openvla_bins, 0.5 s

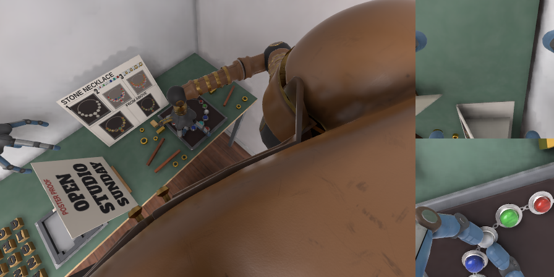R -123 -56 876, 0 40 92, 30 -88 38, 13, tips 0 -16 162, 135 0 166, 0 17 162, -135 0 166. L -761 36 683, 14 26 95, -99 -4 16, 190, tips 0 105 179, 105 0 179, 0 -105 179, -105 0 179. Base. Camera 810, 0 -40 -92

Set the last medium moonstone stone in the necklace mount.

128 128 128 128 128 128 28 128 124 129 128 128 128 128 133 129 129 128 129 128 128 128 128 128 128 248 128 128 128 128 128 128 128 128 128 128 128 128 128 128 128
